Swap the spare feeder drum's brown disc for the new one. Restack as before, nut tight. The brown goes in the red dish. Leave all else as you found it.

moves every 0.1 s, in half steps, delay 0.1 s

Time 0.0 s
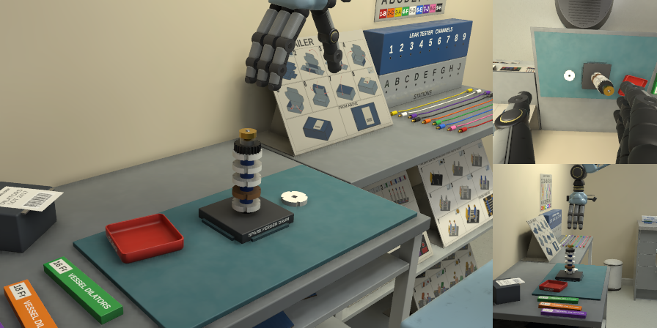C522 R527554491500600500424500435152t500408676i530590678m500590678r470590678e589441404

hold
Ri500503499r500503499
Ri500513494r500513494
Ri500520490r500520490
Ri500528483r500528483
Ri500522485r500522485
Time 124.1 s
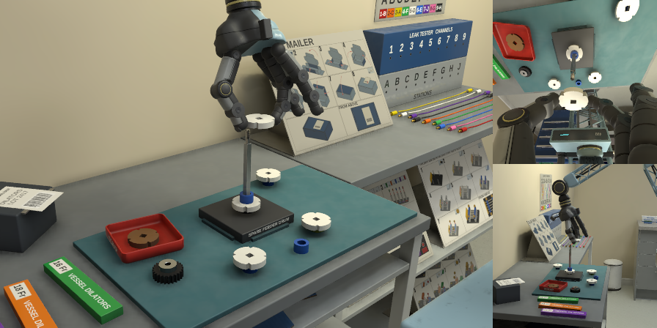C522 R508571475518595473584500554048t500461676i530604672m500532677r470601673e567451421

R485514513500480500500i500495503
R495514506
R498508502
hold
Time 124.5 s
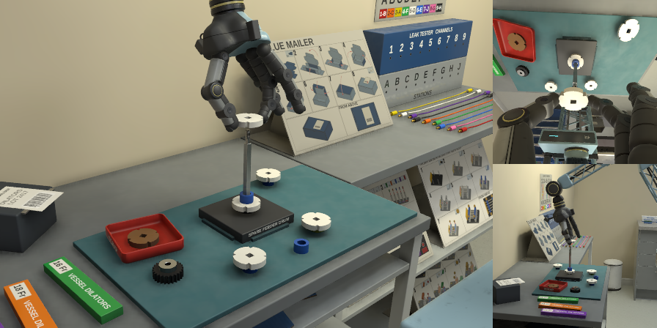C522 R504573478521594475576500565048t500461676i530599675m500532677r470595676e563455425

hold
R502506502500502500500
R506512503500504500500
R504520502
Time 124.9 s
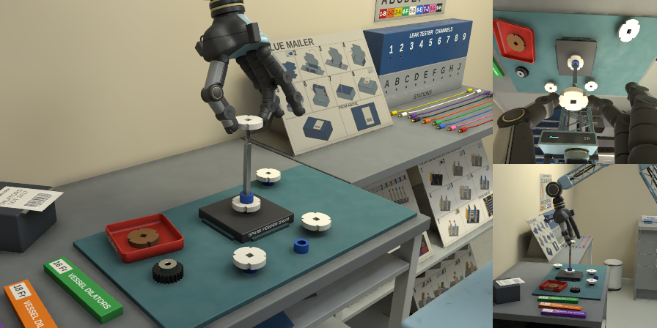C522 R504575479521594475577500564048t500461676i530598675m500532677r470595676e563455425

R502524502
R500526500
R500526500
R500526500
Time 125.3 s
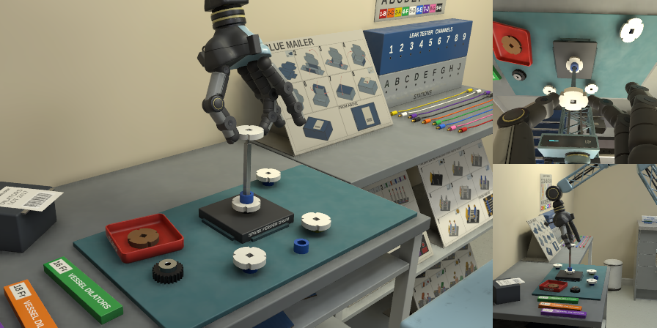C522 R504580479521594475577500563048t500461676i530598675m500532677r470595676e562456427

R500528500
R500534500
R500540500
R500550500e492514521
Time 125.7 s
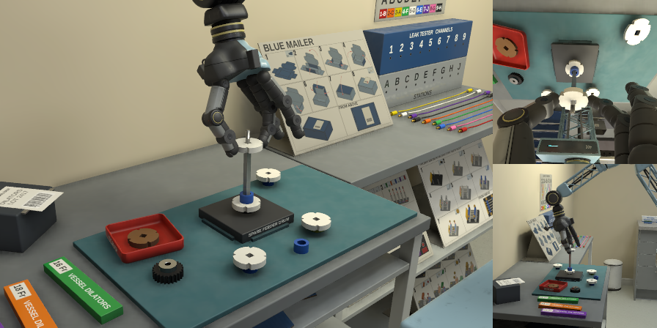C522 R504587479521594475577500563048t500461676i530598676m500532677r470595676e559458429

R500558500
R502562500
R500562500
R500554500
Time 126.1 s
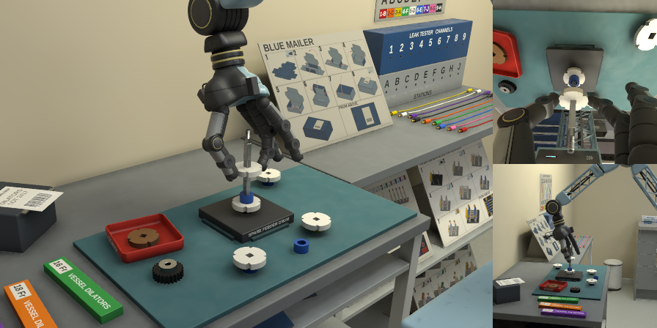C522 R504600479521594474577500563048t500461676i530598676m500532677r470595676e556463435

R502546500
R500534500
R500522500
hold
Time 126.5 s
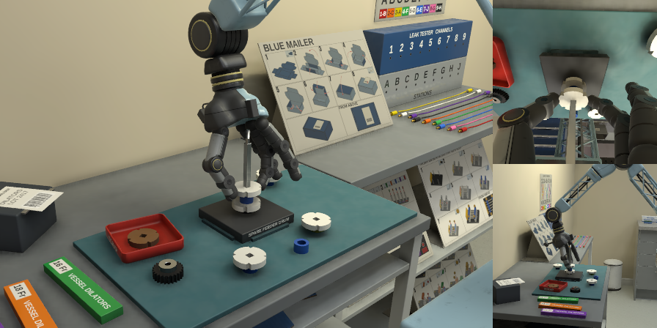C522 R504607479521594475577500563048t500461676i530598676m500532677r470595676e554466437

R502502498
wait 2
Rt500513498m500483496
R500500500t500504499m500494499
Rt500499500m500501500
hold
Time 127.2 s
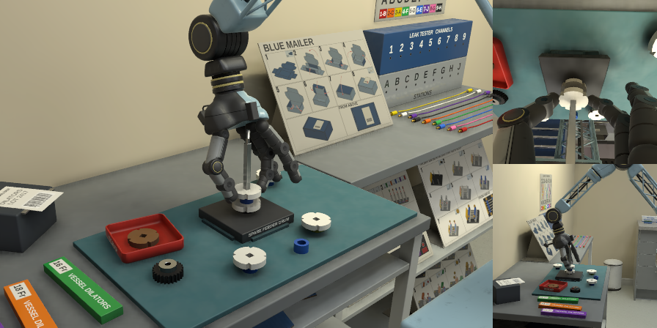C522 R504607479521594475577500563051t500459676i530598676m500533678r470595676e554466437

R500498500t500499500
R500494500t500499500m500501500
R502480500t500497500m500502500
R504466496502502502500t500496500m500504500
R516454481506512505500m500503500
